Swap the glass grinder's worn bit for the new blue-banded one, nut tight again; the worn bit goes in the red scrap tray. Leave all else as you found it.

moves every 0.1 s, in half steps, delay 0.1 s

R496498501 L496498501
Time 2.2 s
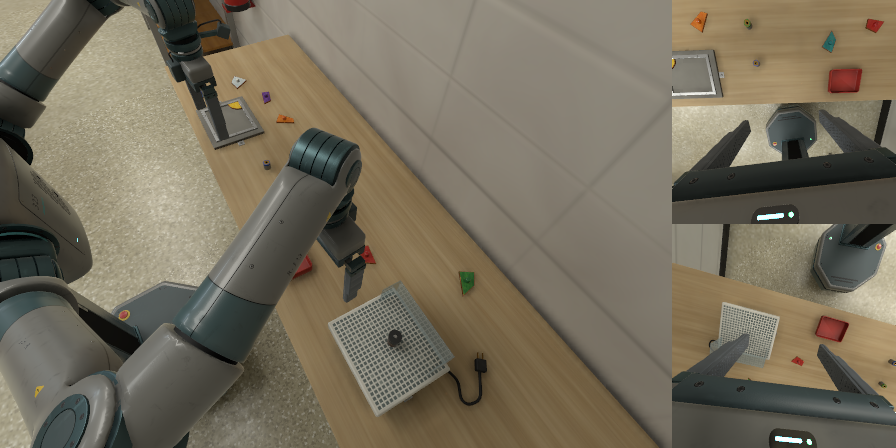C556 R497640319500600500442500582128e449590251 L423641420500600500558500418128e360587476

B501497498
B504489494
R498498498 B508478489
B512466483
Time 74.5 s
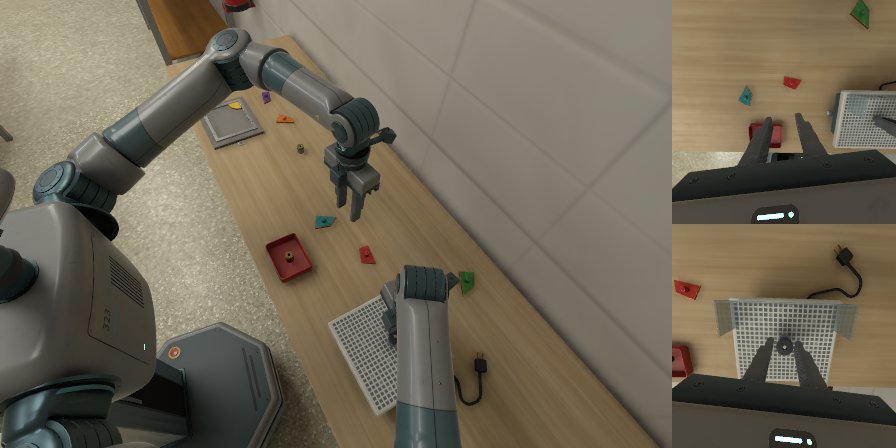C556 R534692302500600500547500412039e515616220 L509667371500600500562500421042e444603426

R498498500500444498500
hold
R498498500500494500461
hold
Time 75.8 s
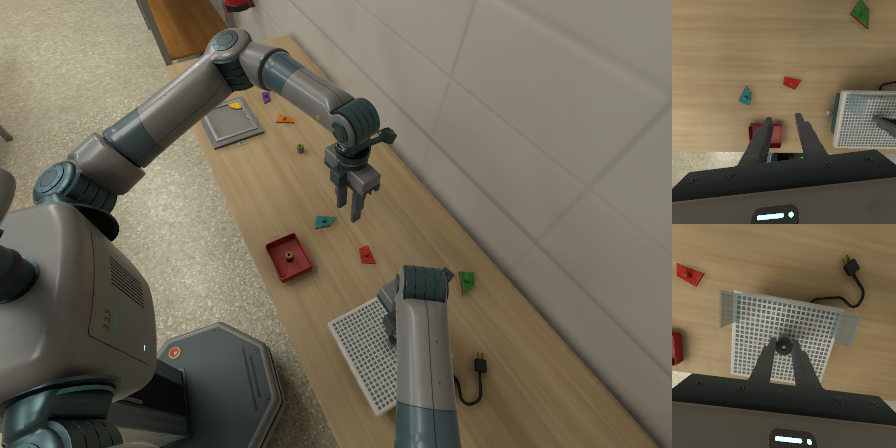C556 R535692302500600500542499409028e515616220 L509667370500600500562500421042e444603426

R496498502502642500500e498484504
R496498502502642500500 L496498500
R496498502502642500500
R496498502502642500500e499486506
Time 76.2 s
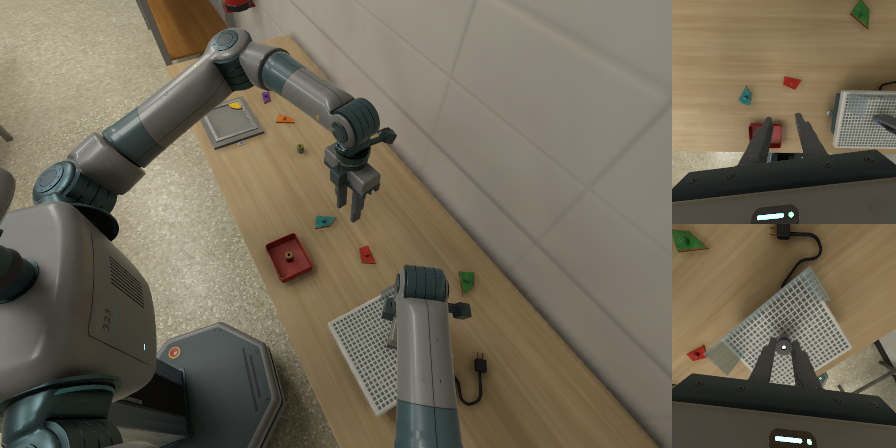C556 R535692302500600499461499408028e515613220 L509667370500600500562500421042e444603426

R496498502502642500500
R496498502502642498500
R496498502502642498500e499488506
R498498502502642498500
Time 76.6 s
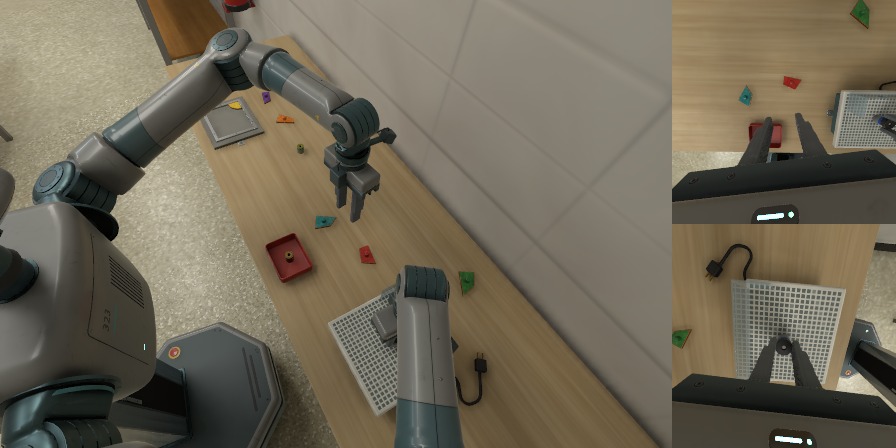C556 R535692302500600499406500467028e514611221 L508667370500600500562500421042e444603426

R498498502500642500500e499486508
R498498502500642500500
R498498502500642498500e499484512
R498498502500642498500
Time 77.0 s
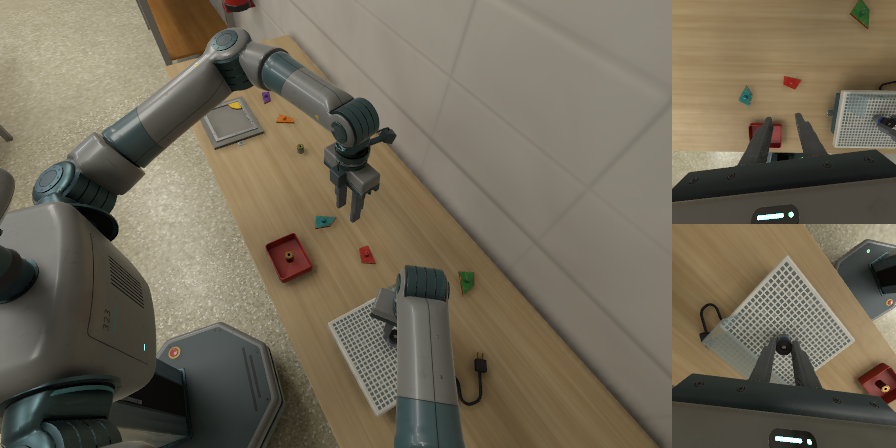C556 R535692302500600500412500548028e514609221 L508667370500600500562500421042e444603426

R498498502500642498500e497478510
R498498502500642498500
R498498502500642498500e497478516
R498498502500642498500
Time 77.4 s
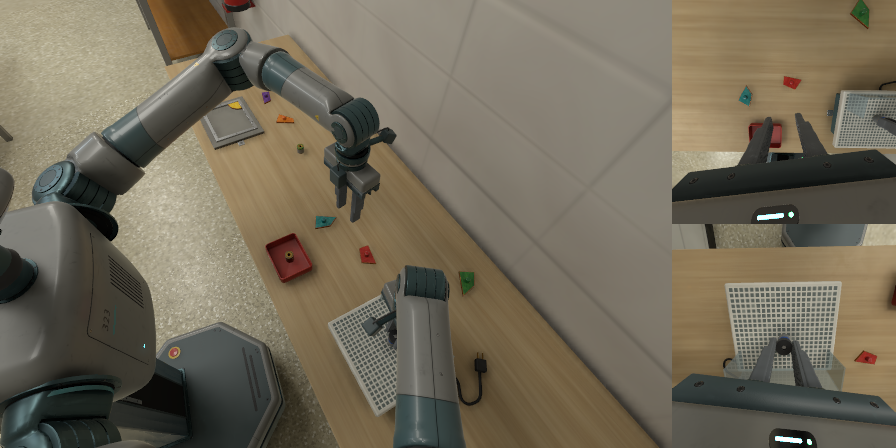C556 R534692302500600500477500597028e513605222 L508667370500600500562500421042e444603426

R498498502500642500500e495476512
R498498502500642500500
R498498502500636500500
R498498502500626500500e495478512
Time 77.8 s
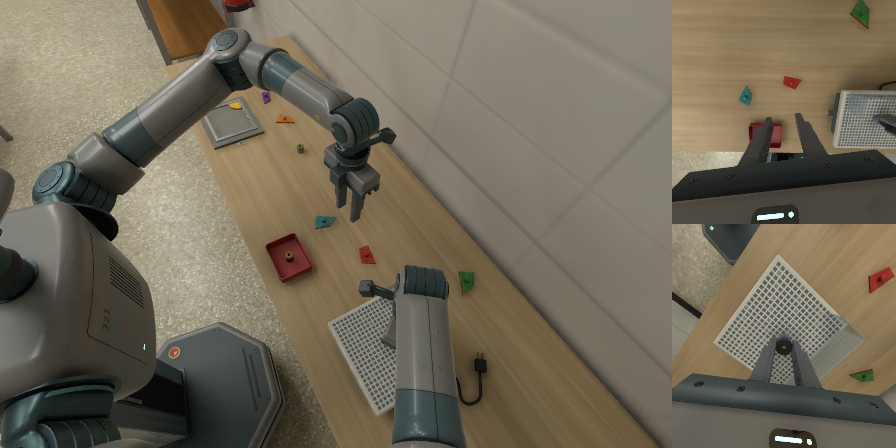C556 R534692302500600500565500576028e512600224 L508667370500600500562500421042e444603426

R498498502500596500500
R498498500500556500500
hold
hold
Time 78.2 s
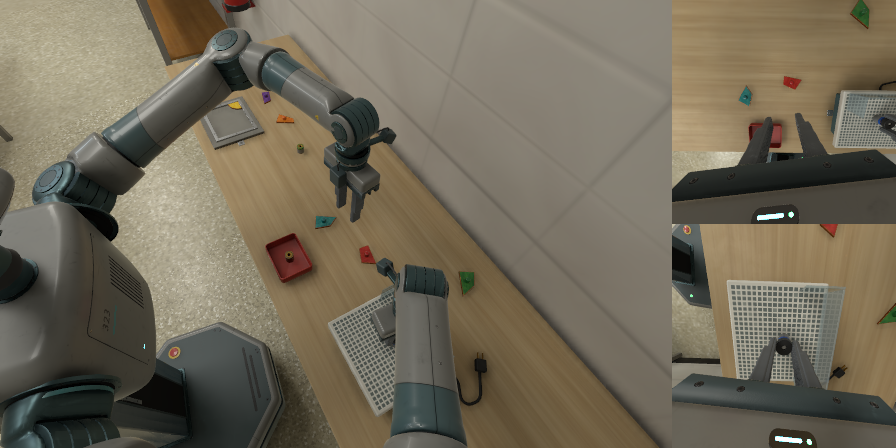C556 R535692302500600500594500535028e511598225 L508667370500600500562500421042e444603426

hold
R498498502500500500510
hold
hold
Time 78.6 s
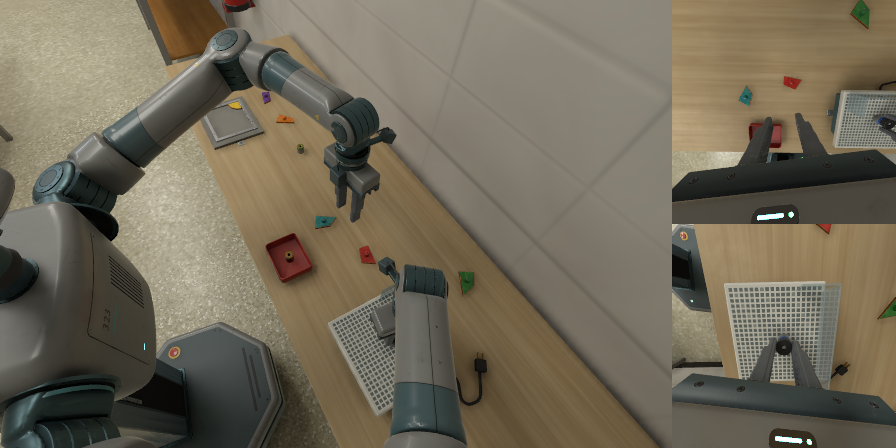C556 R535692302500600500594500533038e511598225 L508667370500600500562500421042e444603426

R496498498500474500500
R496498498500436500500
R498498498500396500500e508524495
R498498498500374500500
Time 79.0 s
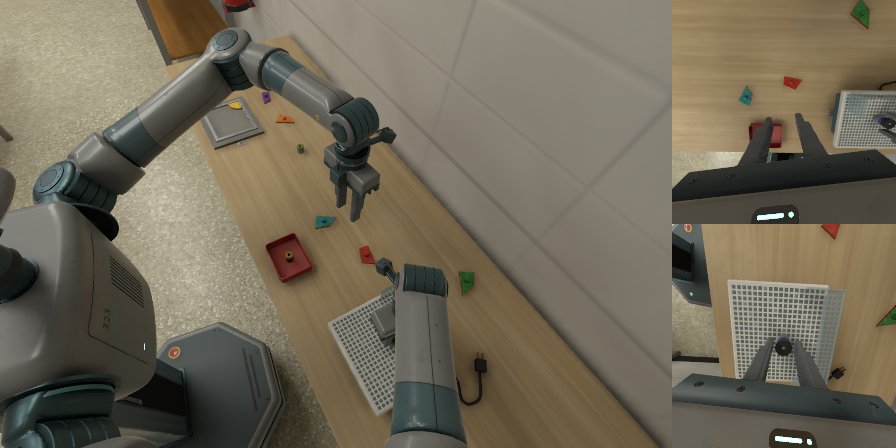C556 R534692302500600500589500545038e512599224 L508667371500600500562500421042e444603426

R498498500500364500500
R498500500500360500500e508526497
R498498500498358500500
R498498500498358500500
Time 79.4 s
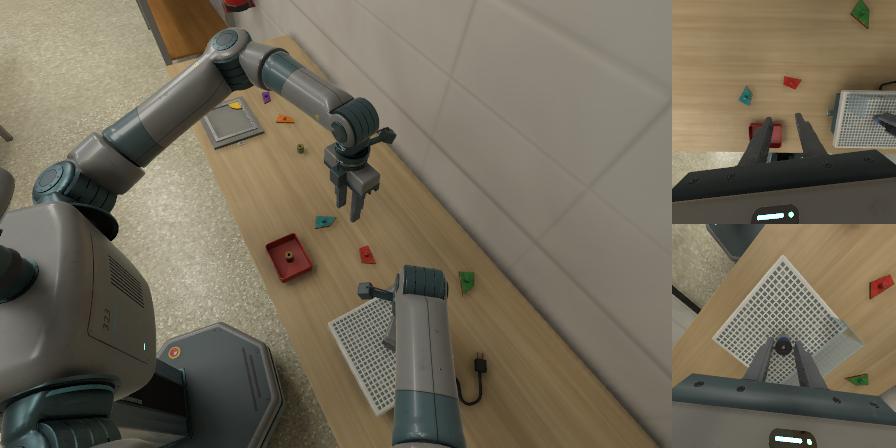C556 R534692302500600500533500595038e513603223 L508667371500600500562500421042e444603426

R498498500498358500500e506524499
R498498498500358500500
R498498500500358500500e504518498
R498498500500358500500
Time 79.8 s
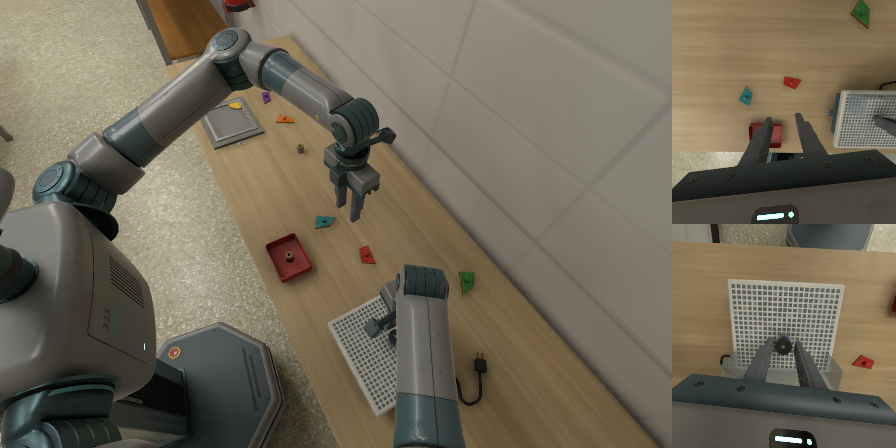C556 R535692302500600500451500587038e513607222 L508667371500600500562500421042e444603426

R498498500500360500500
R498500500500360500500e506522503
R498498498500360500500
R498498500500358498500e504516504
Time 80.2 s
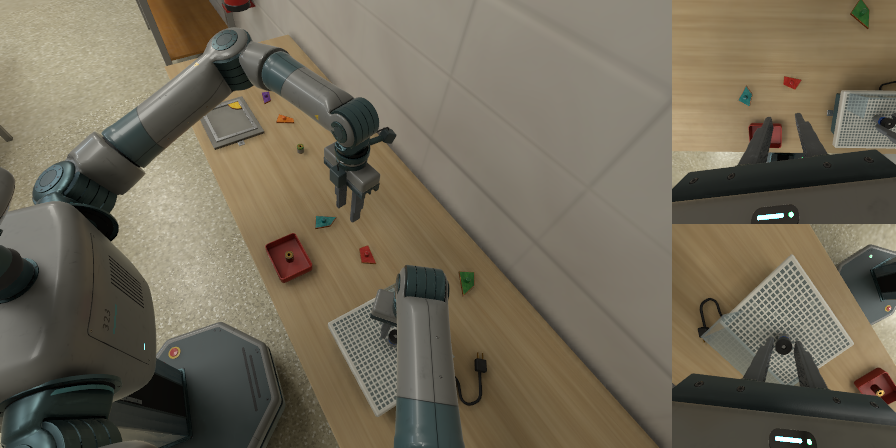C556 R535692302500600500403500523038e514610221 L508667371500600500562500421042e444603426

R496498500500358498500
R496498500500358498500e504516506
R498498500498358500500
R498498500500358500500e504516506
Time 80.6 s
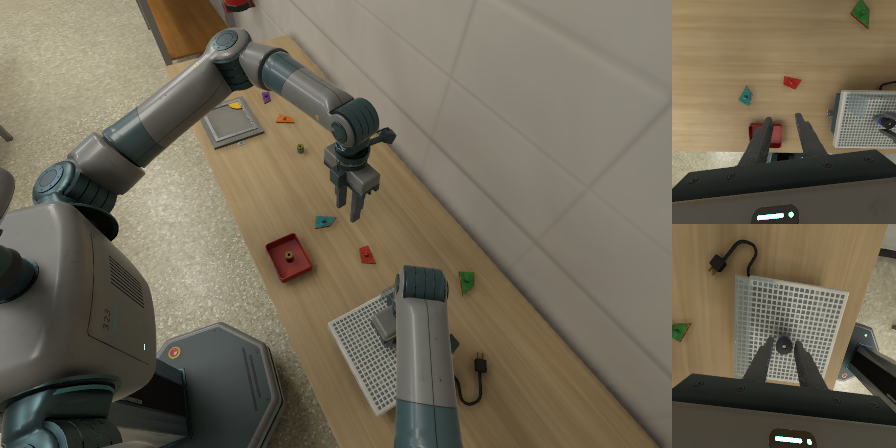C556 R534692302500600500424500435038e515613220 L508667371500600500562500421042e444603426

R498498500500358500500
R498498498500360500500e502512500
R498498500500360500500
R498498500500360500500
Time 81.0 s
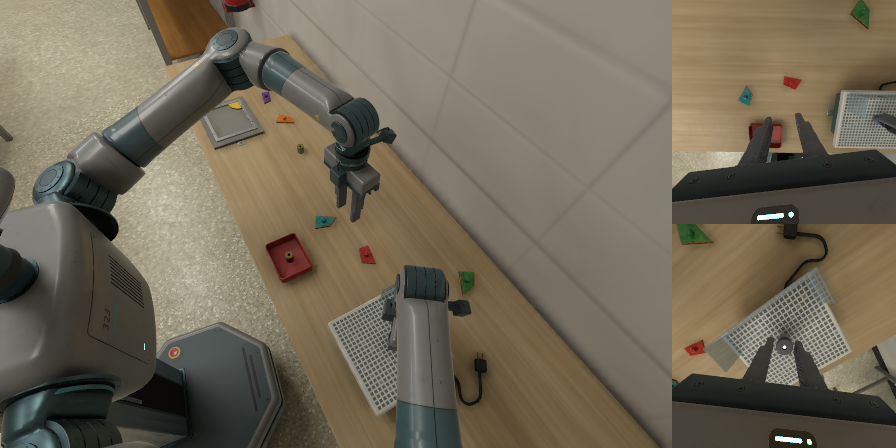C556 R535692302500600500487500401038e515615220 L508667371500600500562500421042e444603426

R498498500500364500500e502512502
R498498500500372500500
R498498500500402498500
R496498500500444500500
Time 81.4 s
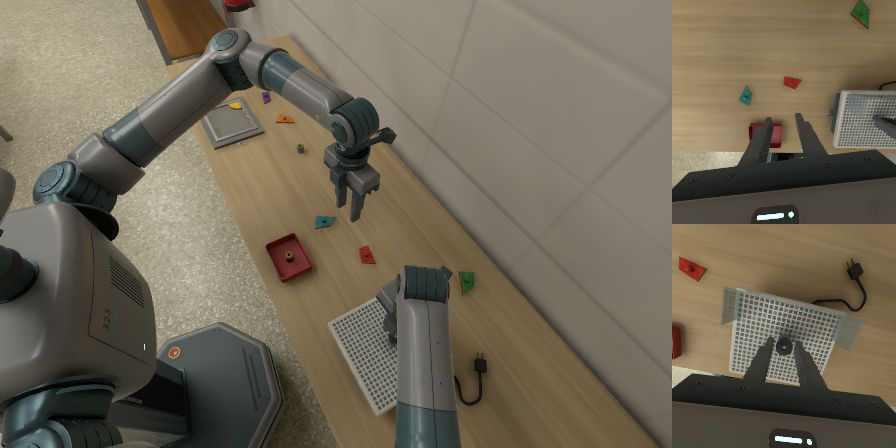C556 R535692302500600500562500422038e515617220 L509667371500600500562500421042e444603426

R498498500500478500500
R498498500500494500462
hold
hold
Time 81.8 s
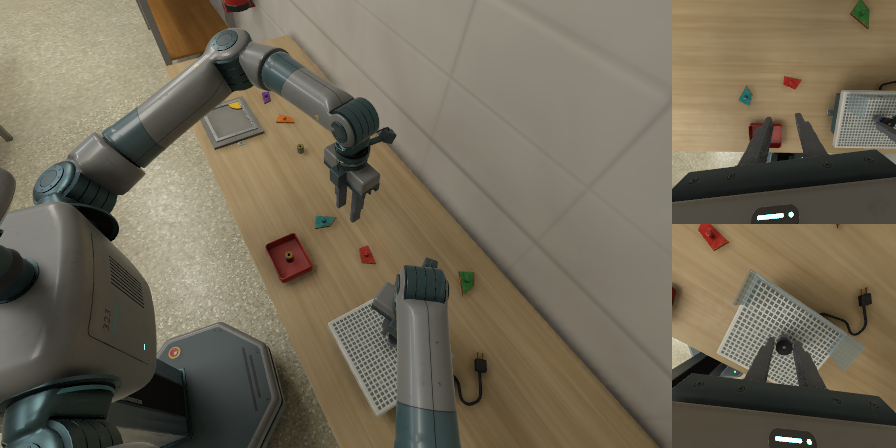C556 R535692302500600500580500440028e515617220 L508667370500600500562500421042e444603426

hold
hold
R496498500500526500500
R496498500500566500500e501494506
R496498500500604500500
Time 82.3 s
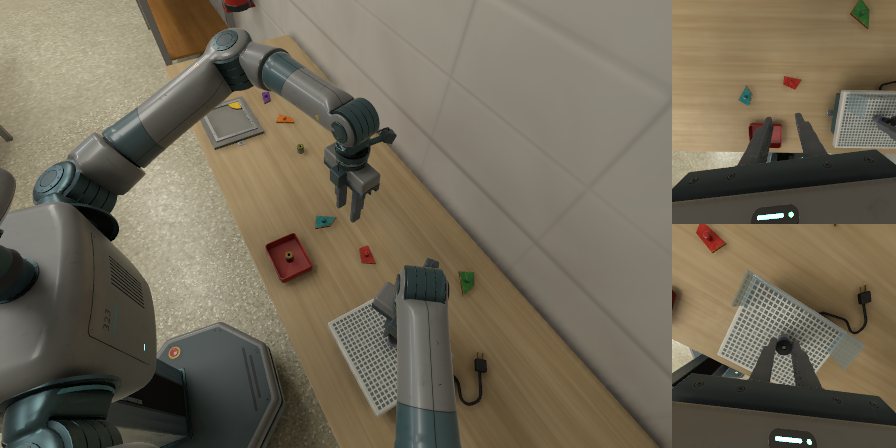C556 R535692302500600500571500429028e515617220 L509667370500600500562500421042e444603426

R496498500500628500500
R496498500500638500500e501492508
R496498500500640500500
R496498500500640500500e499484506
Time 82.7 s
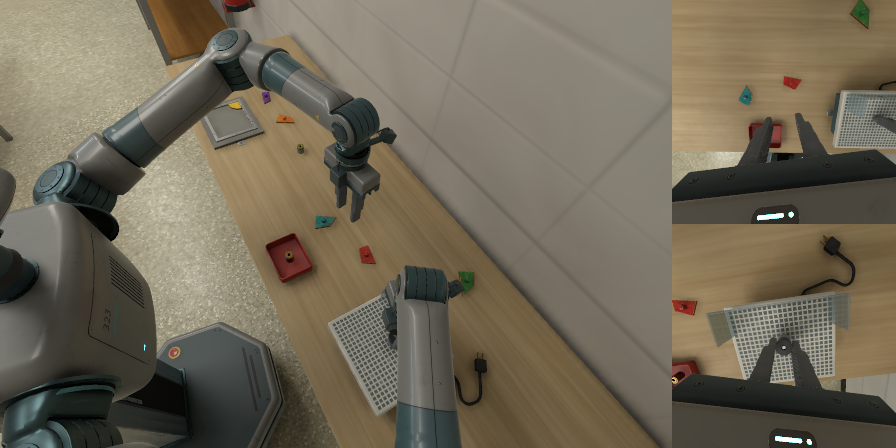C556 R535692302500600500512500401028e515616220 L509667370500600500562500421042e444603426

R496498502500642500500
R496498502500642500500
R496498502500642500500e501490510
R496498502500642498500
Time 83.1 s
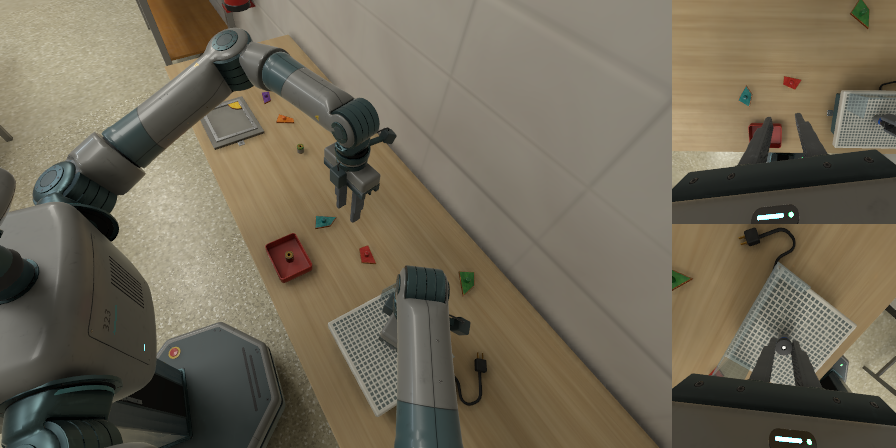C556 R535692302500600500434500425028e515614220 L509667370500600500562500421042e444603426

R496498502500642498500e499484508
R496498502500642498500
R496498502500640500500e499484510
R498498502500640498500
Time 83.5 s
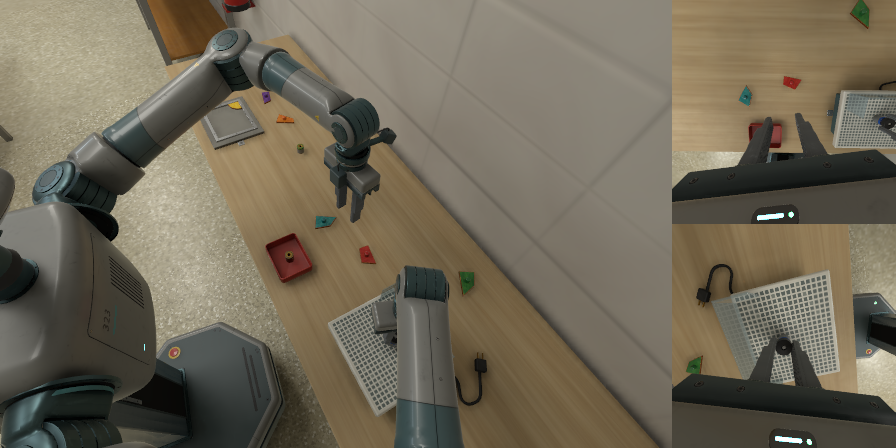C556 R535692302500600500400500498028e514611221 L509667370500600500562500421042e444603426

R498500502500642498500e499484512
R498500502500642498500
R498500502500642498500e497480510
R498500502500642498500
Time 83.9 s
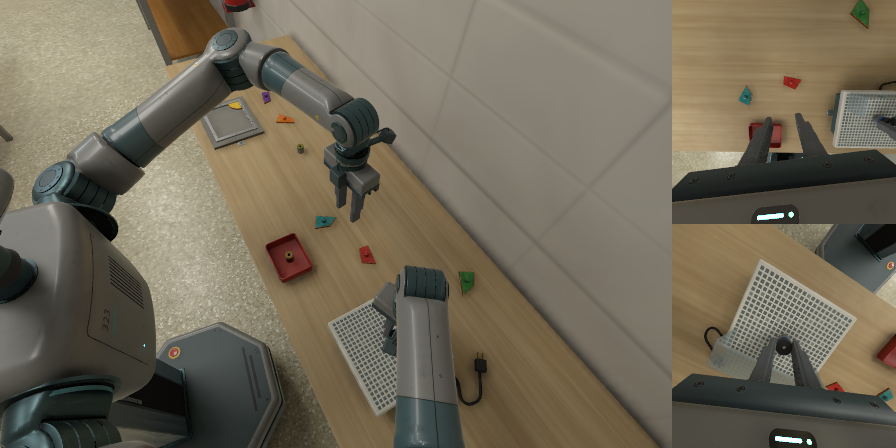C556 R534692302500600500431500573028e514608221 L508667370500600500562500421042e444603426

R498500502500642498500
R498500502500642498500e497480512
R498500502500642498500
R498500502500642498500
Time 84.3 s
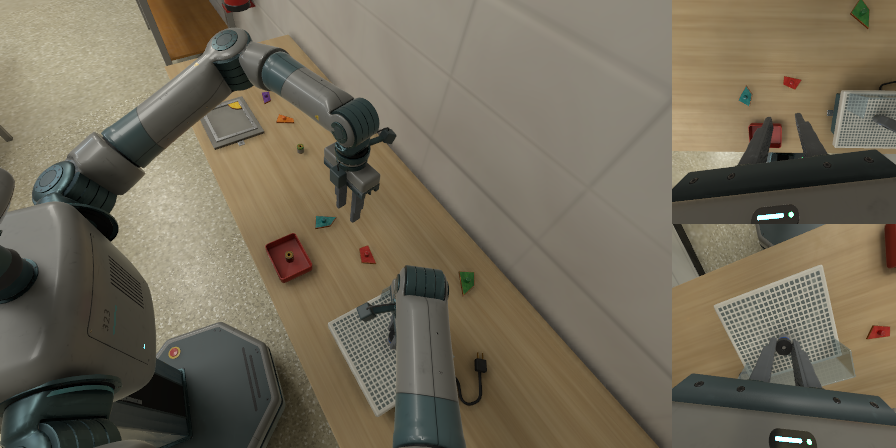C556 R534692302500600500518500598028e513604223 L508667370500600500562500421042e444603426

R498500502500642498500e497480512
R498500502500636500500
R498500500500626500500e495478514
R498500500500596498500
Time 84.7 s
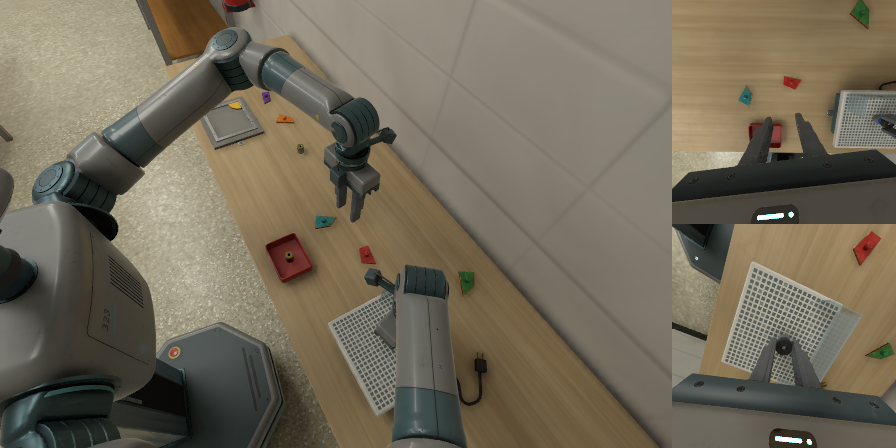C556 R534692302500600500578500562028e512601224 L508667370500600500562500421042e444603426

R498500500500556498500
hold
hold
hold
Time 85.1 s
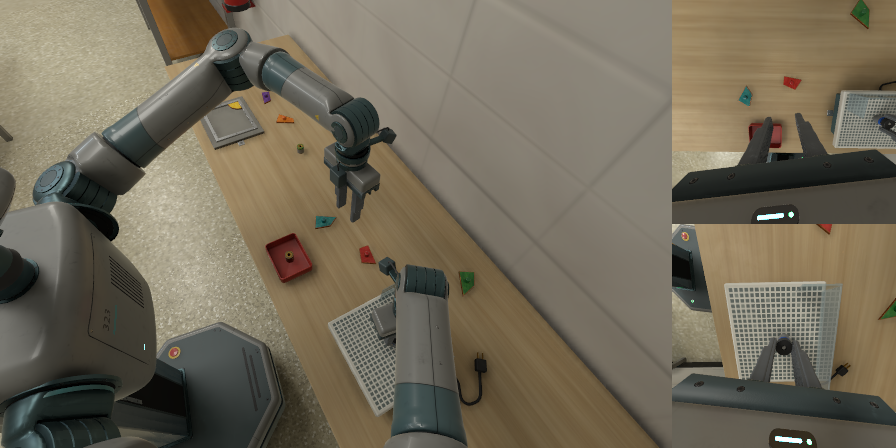C556 R534692302500600500594500533028e511598225 L508667371500600500562500421042e444603426

R498498500500500498510
hold
hold
R498498500
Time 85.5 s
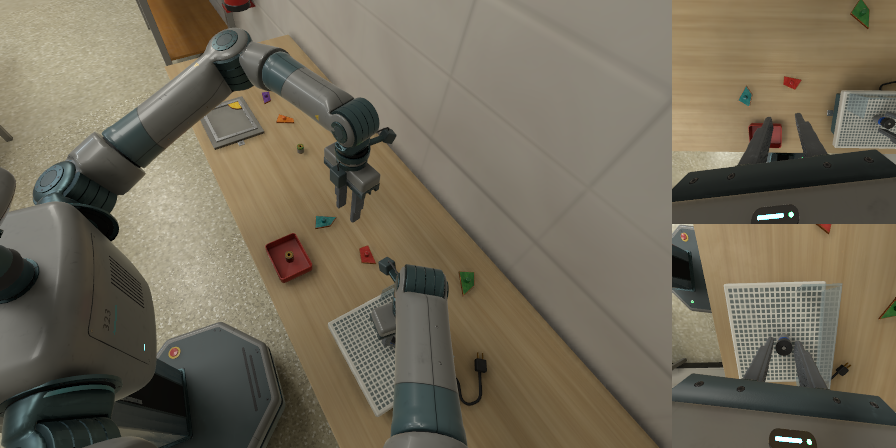C556 R534693302500600500595500533038e511598225 L508667371500600500562500421042e444603426

hold
R498498500500474500500
R498498500500434500500
R498498500500396500500e508524495
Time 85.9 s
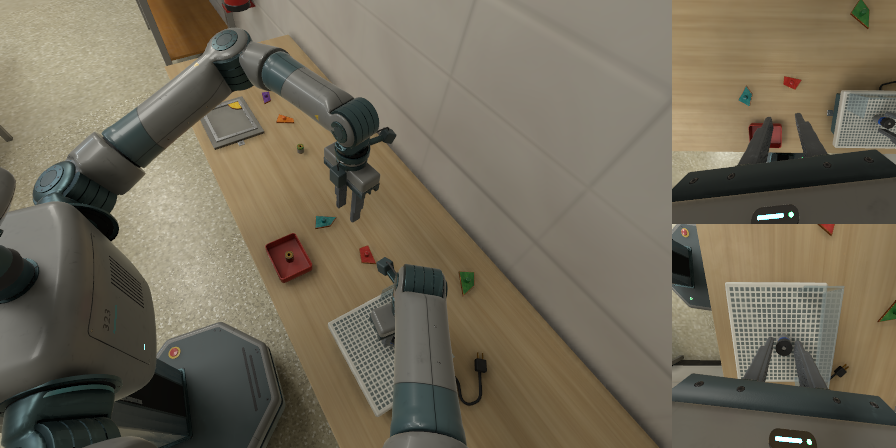C556 R534692302500600500592500540038e511598225 L508667371500600500562500421042e444603426

R498498498500374500500
R498500498500364500500e508526497
R498498500500360500500
R498498500498358500500
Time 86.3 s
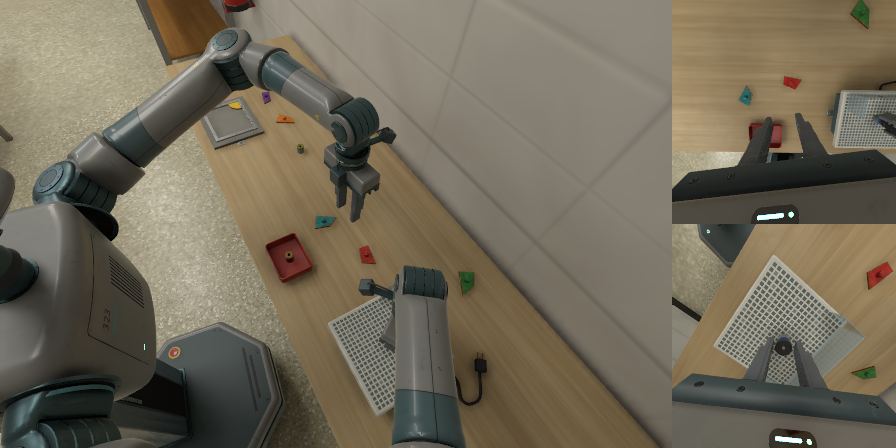C556 R534693302500600500542500591038e512602223 L508667370500600500562500421042e444603426

R498498500498358500500e506522499
R498498500498358500500
R498498500500358500500
R498498500500358500500e506522499
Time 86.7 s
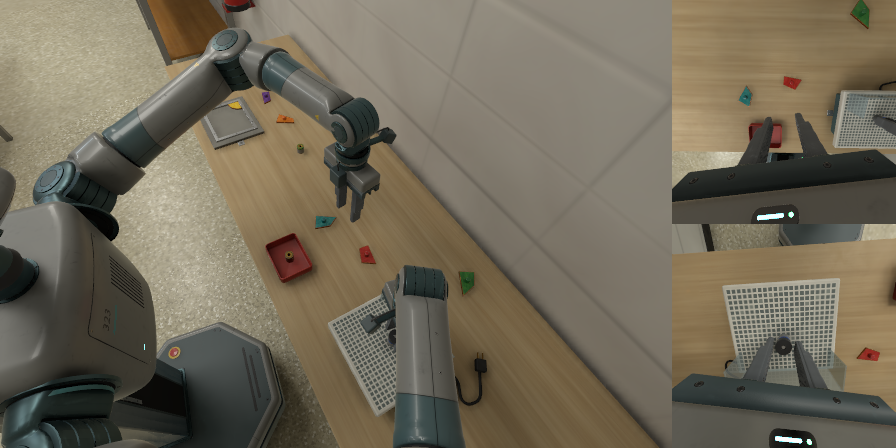C556 R535693302500600500461500592038e513606222 L508667371500600500562500421042e444603426

R498498498500360500500
R498498500500360500500
R498500500498360500500e504516504
R498498500500358498500
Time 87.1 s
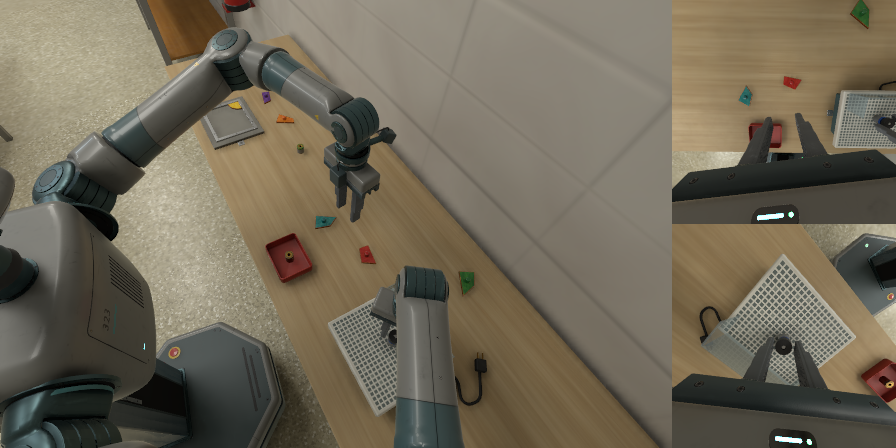C556 R535692302500600500406500533038e514610221 L508667370500600500562500421042e444603426

R496500500500358500500
R496498500500358500500e504518502
R498498500500358500500
R498498500500358498500
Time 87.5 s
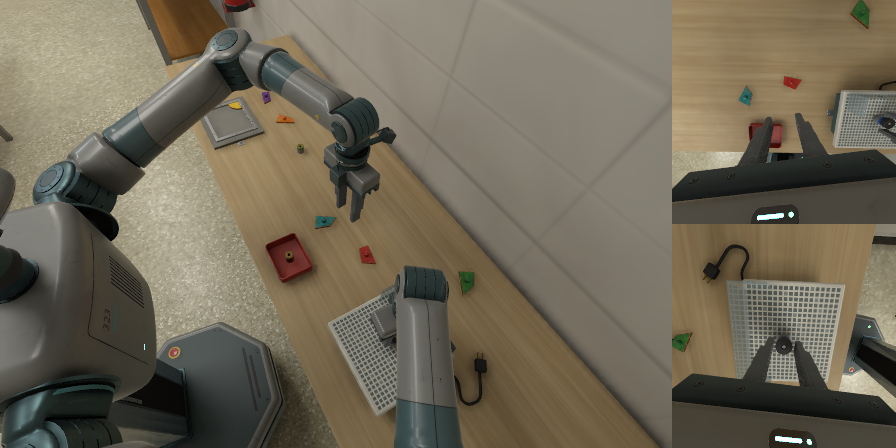C556 R534693302500600500412500452038e514612221 L508667371500600500562500421042e444603426

R498498500500358498500e504518504
R498498500500360498500
R498496500498360500500e502508504
R498498500498358500500
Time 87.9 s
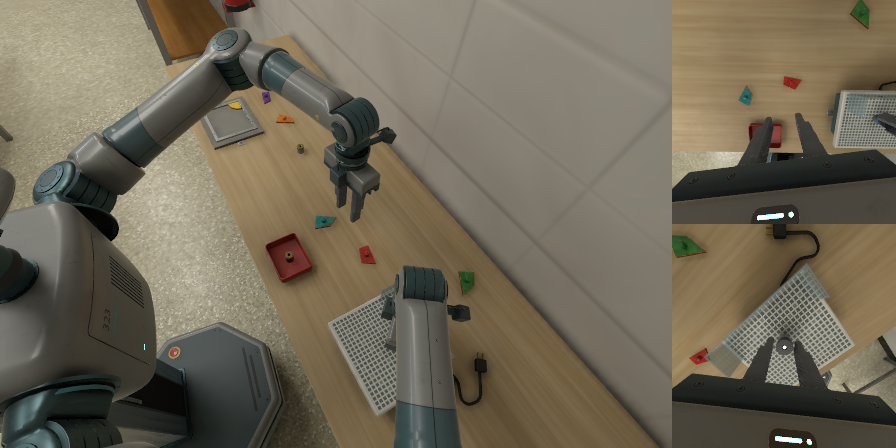C556 R535692302500600500476500403038e515615220 L508667371500600500562500421042e444603426

R498498500500358500500
R498500500500364500500e502512500
R498498498500374500500
R498498498500404500500
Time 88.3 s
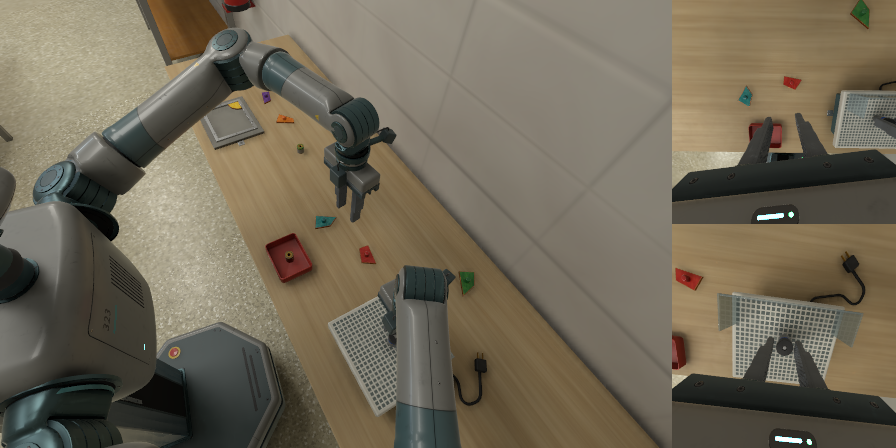C556 R535693302500600500555500416038e515617220 L508667371500600500562500421042e444603426

R496498500500444500500
hold
R498498500500494500462
hold
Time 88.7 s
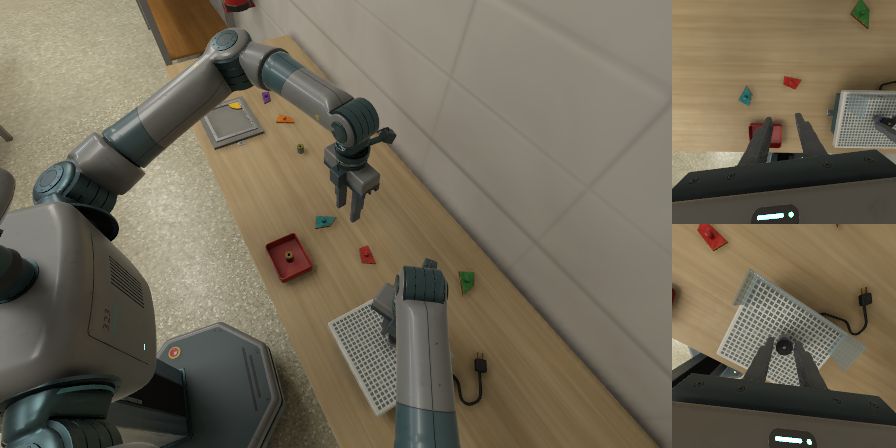C556 R534693302500600500579500439038e515618220 L508667371500600500562500421042e444603426

hold
hold
hold
R496498500500526500500
R496498500500566500500
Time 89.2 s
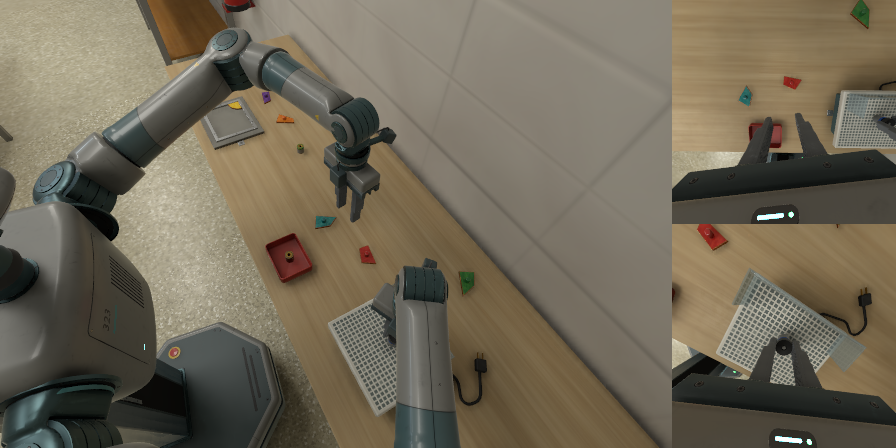C556 R535693302500600500579500439028e515618220 L508667371500600500562500421042e444603426

R496498500500604500500e501492506
R496498500500626500500
R496498500502636500500e498484504
R496498502502640500500
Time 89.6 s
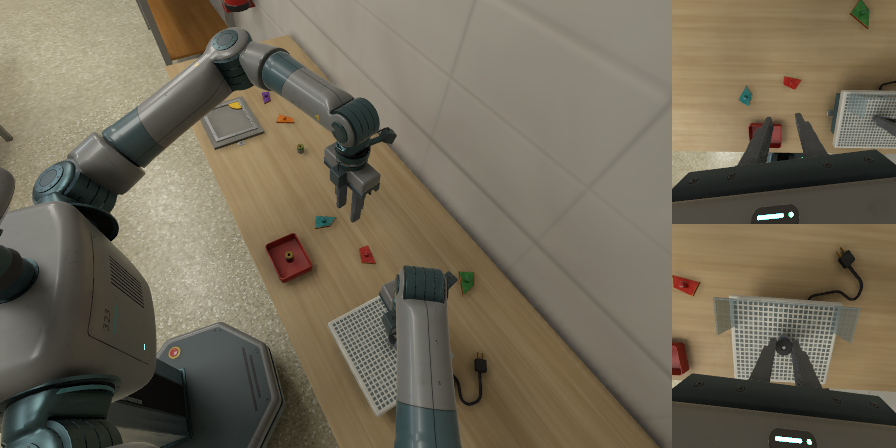C556 R535693302500600499532499405028e515616220 L509667370500600500562500421042e444603426

R496498502502642500500
R496498502502642500500e501494508
R496498502502642500500
R496498502502642500500e499486506
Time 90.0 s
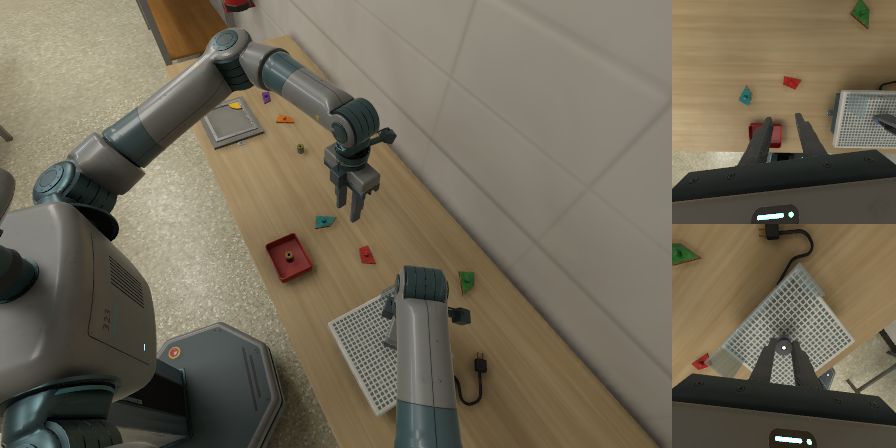C556 R535693302500600499451499413028e515614220 L509667370500600500562500421042e444603426

R496498502502642498500
R496498502502642498500
R496498502502640498500e499486506
R498498502502640498500
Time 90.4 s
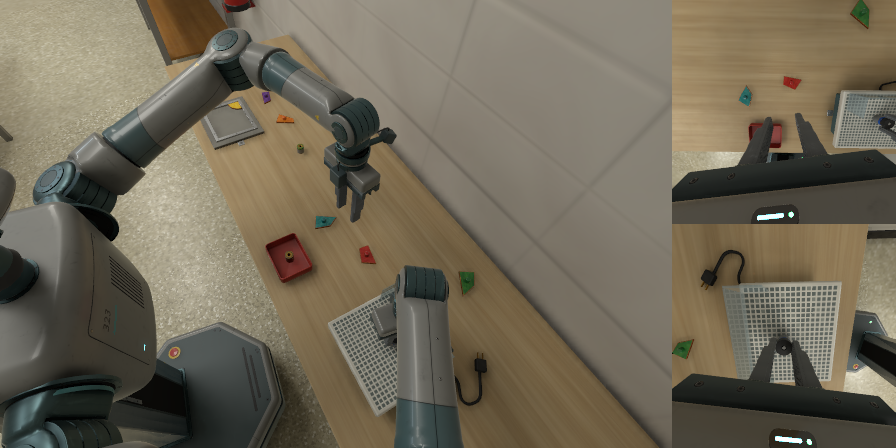C556 R535693302500600499403500478028e514612221 L509667370500600500562500421042e444603426

R498498502502642498500
R498498502502642498500e499486508
R498498502502642498500
R498498502500642498500e497478510
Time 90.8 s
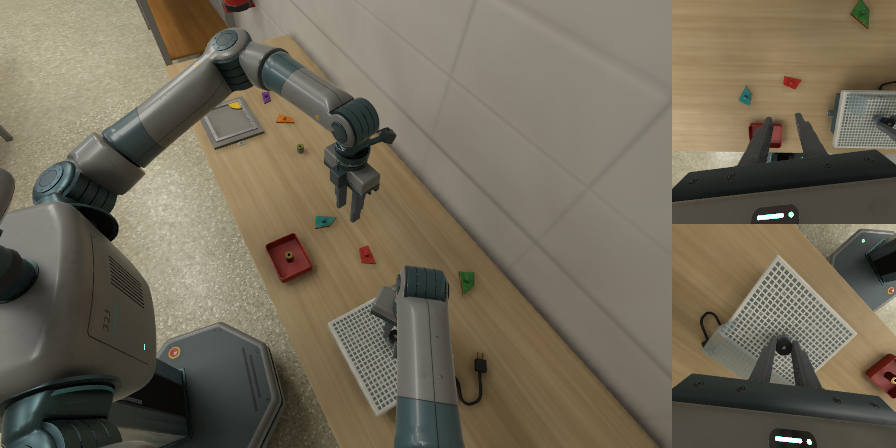C556 R534693302500600500418500557028e514610221 L508667370500600500562500421042e444603426

R498498502500642498500
R498498502500642498500
R498498502500642498500e497482510
R498498502500640498500
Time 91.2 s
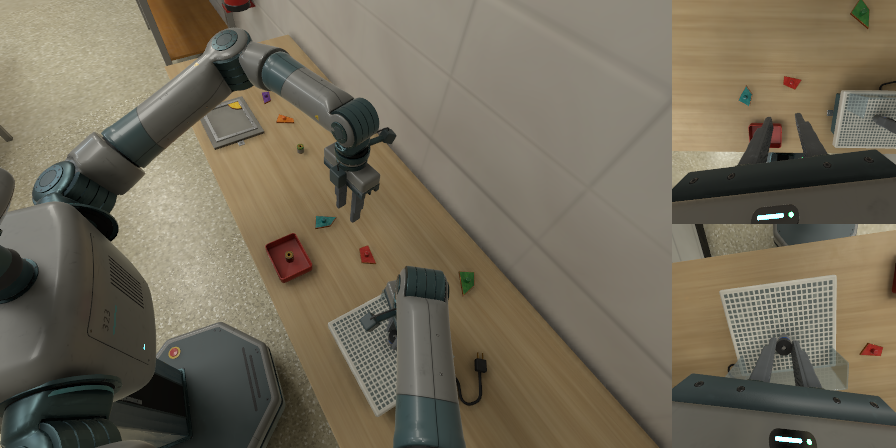C556 R534693302499600500487500599028e513606222 L508667370500600500562500421042e444603426

R498498502500640498500e497478516
R498498502500642498500
R498498502500636498500e495474514
R498498500500628500500
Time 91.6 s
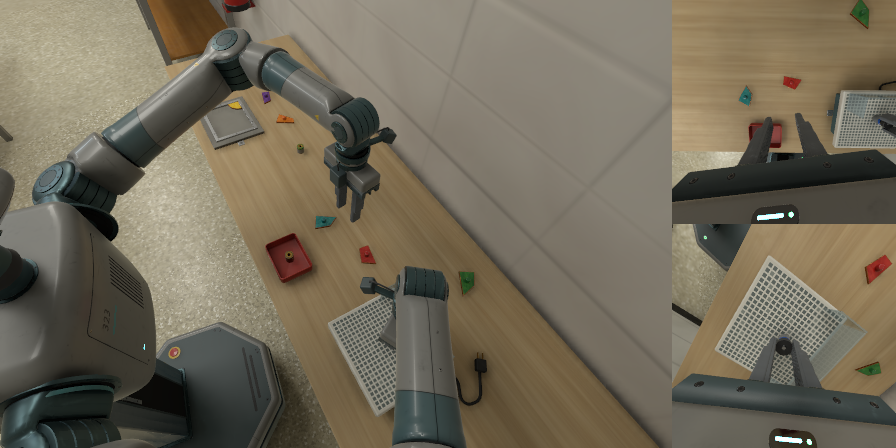C556 R534693302500600500565500576028e513603223 L508667370500600500562500421042e444603426

R498498500500596500500
R498498500500556500500
hold
R498498502500506500500
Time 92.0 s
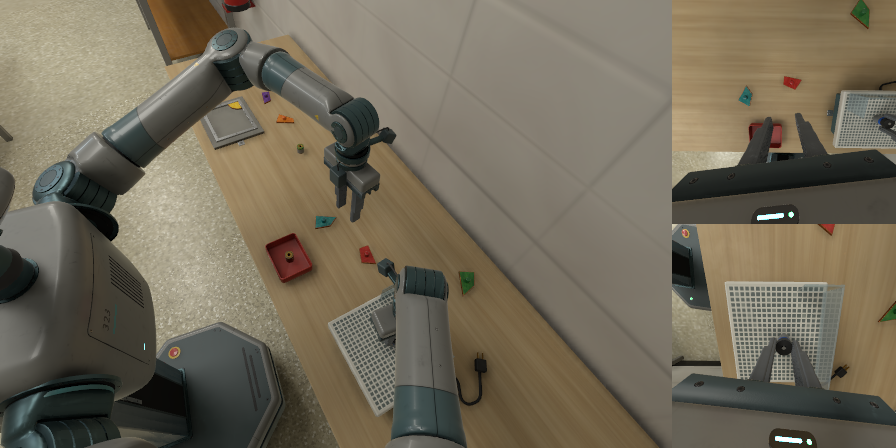C556 R535693302500600500594500534028e512599224 L508667371500600500562500421042e444603426

hold
hold
R498498500500500500510
hold
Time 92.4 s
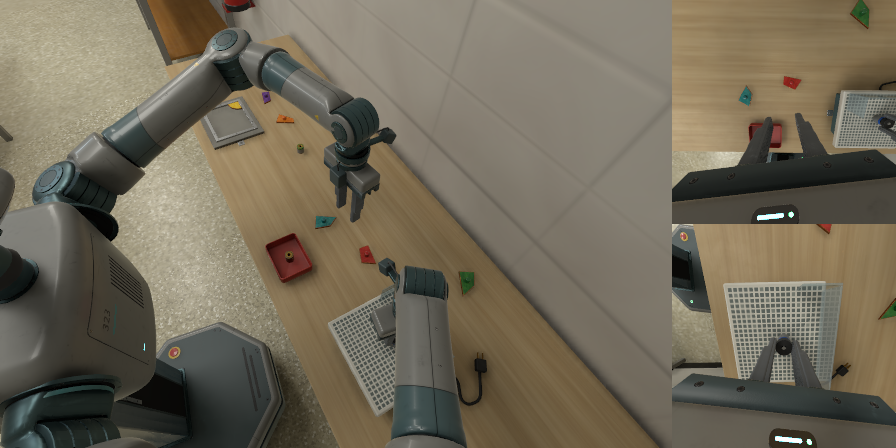C556 R535693302500600500594500533031e512599224 L508667370500600500562500421042e444603426

hold
hold
R496498500500492500500
R498498500500456500500
R498498500500414500500e506516501
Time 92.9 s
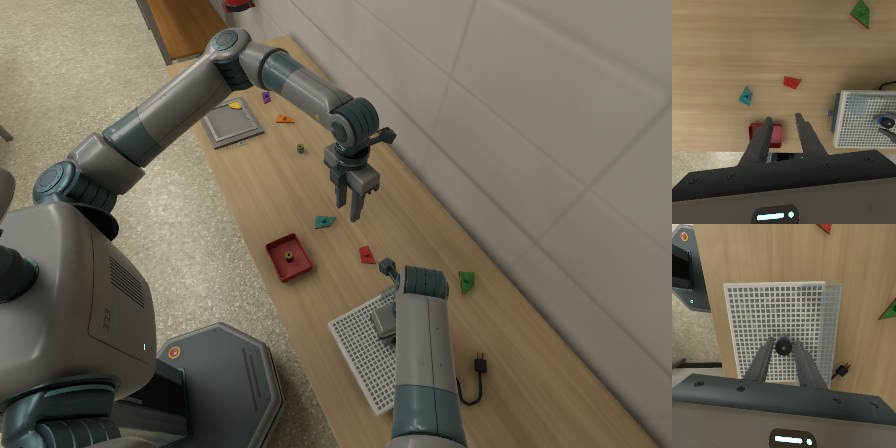C556 R535693302500600500594500534038e512599224 L508667371500600500562500421042e444603426

R498498500500382500500
R498498500500368500500
R498498500500362500500e506522498
R498500498498358498500
